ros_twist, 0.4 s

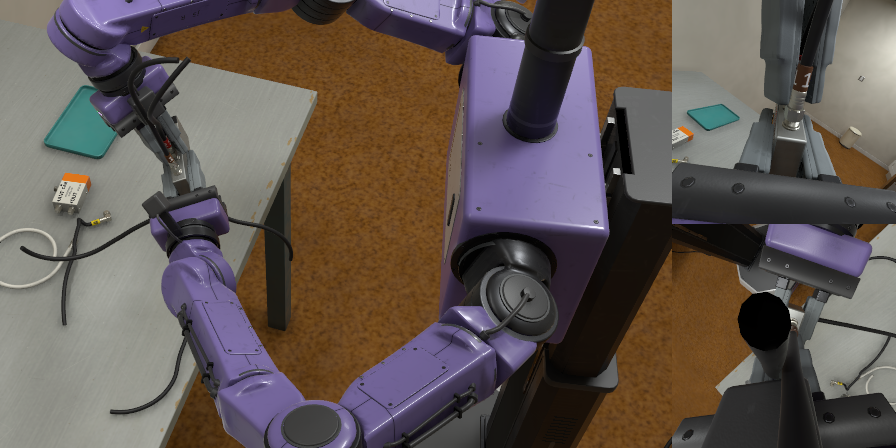R 516 14 1152, -39 3 -92, 65 71 -25, 16. L 506 4 1109, 32 -95 0, -92 -30 26, 24. Camera 231 833 2049, 4 -63 -78, -99 -11 4

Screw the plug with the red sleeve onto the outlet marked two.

right_twist: {linear: {x: -0.002, y: -0.001, z: 0.000}, angular: {x: -0.09, y: -0.07, z: -0.39}}
right_gripper: {position: 0.000}
left_twist: {linear: {x: 0.000, y: 0.000, z: 0.000}, angular: {x: 0.00, y: 0.00, z: 0.00}}
left_gripper: {position: 0.000}
